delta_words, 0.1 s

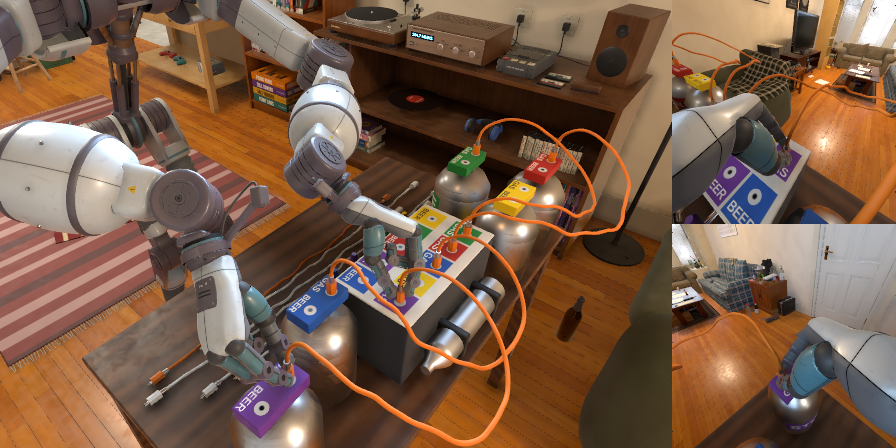R -77 528 354, 56 82 -8, -16 0 -99, 0, tips 19 45 153, 25 73 156, 9 56 78. L 103 574 541, 12 81 -57, -99 4 -15, 0, tips 19 -45 152, 24 -73 155, 9 -56 78. Base. Camera 781, -1 63 78, 100 1 0

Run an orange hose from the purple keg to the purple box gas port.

R right 2 down 16 near 2 tipaway 0t508539481i507458478m500500500 L right 4 down 15 near 1 tipaway 1t507463483i507538481m500500499 B500500500
